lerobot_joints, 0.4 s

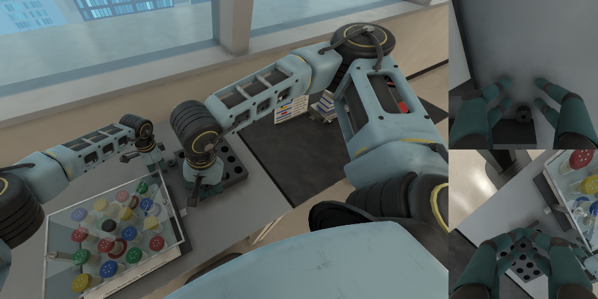R joints 101 38 -101 133 -87 81 -142, 313 -83 183, 0 0 -100, 57 82 0, 0, tips 19 -5 130, 19 7 130, -19 11 130, -19 -10 131. L joints 79 5 -107 54 -89 69 51, 545 30 20, 0 0 -100, 100 0 0, 36, tips 19 26 131, 19 -26 131, -19 -27 131, -19 27 131. Torso joints 742. Base. Camera 120 -34 612, 53 -27 -81, -45 -89 0
{"right_j1.pos": 100.8, "right_j2.pos": 38.3, "right_j3.pos": -100.7, "right_j4.pos": 132.7, "right_j5.pos": -86.5, "right_j6.pos": 81.4, "right_j7.pos": -141.9, "right_grip.pos": 0, "right_thumb_x.pos": 18.8, "right_thumb_y.pos": -4.9, "right_thumb_z.pos": 129.6, "right_index_x.pos": 18.6, "right_index_y.pos": 6.5, "right_index_z.pos": 130.2, "right_middle_x.pos": -18.6, "right_middle_y.pos": 10.9, "right_middle_z.pos": 130.4, "right_ring_x.pos": -18.6, "right_ring_y.pos": -9.8, "right_ring_z.pos": 130.7, "left_j1.pos": 79.1, "left_j2.pos": 4.6, "left_j3.pos": -107.3, "left_j4.pos": 53.9, "left_j5.pos": -88.6, "left_j6.pos": 69.0, "left_j7.pos": 50.9, "left_grip.pos": 32, "left_thumb_x.pos": 18.9, "left_thumb_y.pos": 26.3, "left_thumb_z.pos": 131.1, "left_index_x.pos": 18.6, "left_index_y.pos": -26.2, "left_index_z.pos": 131.0, "left_middle_x.pos": -18.6, "left_middle_y.pos": -26.7, "left_middle_z.pos": 131.2, "left_ring_x.pos": -18.6, "left_ring_y.pos": 26.6, "left_ring_z.pos": 130.9, "t1.pos": 741.6, "forward.pos": 0.0, "left.pos": 0.0, "turn_left.pos": 0.0}

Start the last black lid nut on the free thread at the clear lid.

{"right_j1.pos": 100.8, "right_j2.pos": 38.4, "right_j3.pos": -100.7, "right_j4.pos": 132.7, "right_j5.pos": -86.5, "right_j6.pos": 81.4, "right_j7.pos": -141.9, "right_grip.pos": 0, "right_thumb_x.pos": 18.6, "right_thumb_y.pos": 1.4, "right_thumb_z.pos": 126.6, "right_index_x.pos": 18.6, "right_index_y.pos": -5.6, "right_index_z.pos": 124.3, "right_middle_x.pos": -18.6, "right_middle_y.pos": -0.5, "right_middle_z.pos": 125.3, "right_ring_x.pos": -18.6, "right_ring_y.pos": 3.3, "right_ring_z.pos": 124.7, "left_j1.pos": 78.8, "left_j2.pos": 3.1, "left_j3.pos": -107.1, "left_j4.pos": 52.1, "left_j5.pos": -88.5, "left_j6.pos": 69.1, "left_j7.pos": 50.7, "left_grip.pos": 33, "left_thumb_x.pos": 18.9, "left_thumb_y.pos": 25.9, "left_thumb_z.pos": 130.6, "left_index_x.pos": 18.6, "left_index_y.pos": -26.3, "left_index_z.pos": 131.0, "left_middle_x.pos": -18.6, "left_middle_y.pos": -26.8, "left_middle_z.pos": 131.1, "left_ring_x.pos": -18.6, "left_ring_y.pos": 26.7, "left_ring_z.pos": 130.9, "t1.pos": 741.6, "forward.pos": -0.1, "left.pos": 0.1, "turn_left.pos": 0.0}
